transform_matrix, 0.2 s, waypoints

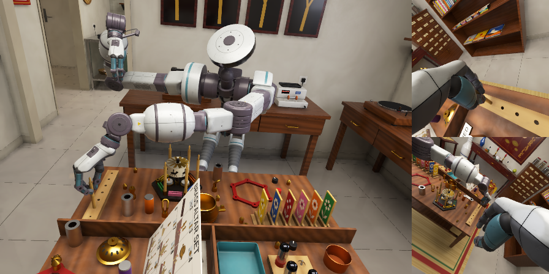R 422 -477 1154, 0 0 -100, 94 34 0, 24, tips 21 35 153, 30 80 155, 6 81 154. L 882 -355 869, 0 0 -100, -86 51 0, 0, tips 23 -49 152, 30 -69 152, 6 -71 152. Base. Camera 1547 155 1475, -88 -15 -44, -21 97 8
right matrix: -0.338 0.941 0.000 0.422 0.941 0.338 -0.001 -0.477 -0.001 0.000 -1.000 1.154; gripper: 0.024; thumb: 0.021 0.035 0.153; index: 0.030 0.080 0.155; middle: 0.006 0.081 0.154
left matrix: -0.509 -0.861 0.001 0.882 -0.861 0.509 -0.001 -0.355 0.000 -0.001 -1.000 0.869; gripper: 0.000; thumb: 0.023 -0.049 0.152; index: 0.030 -0.069 0.152; middle: 0.006 -0.071 0.152
base: 0.000 0.000 0.000

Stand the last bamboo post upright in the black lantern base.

right matrix: -0.343 0.939 -0.004 0.422 0.939 0.343 0.002 -0.476 0.003 -0.003 -1.000 1.153; gripper: 0.025; thumb: 0.022 0.035 0.153; index: 0.030 0.080 0.154
left matrix: -0.520 -0.854 -0.001 0.871 -0.854 0.520 0.003 -0.347 -0.002 0.003 -1.000 0.919; thumb: 0.022 -0.060 0.149; index: 0.030 -0.066 0.151; middle: 0.006 -0.067 0.150
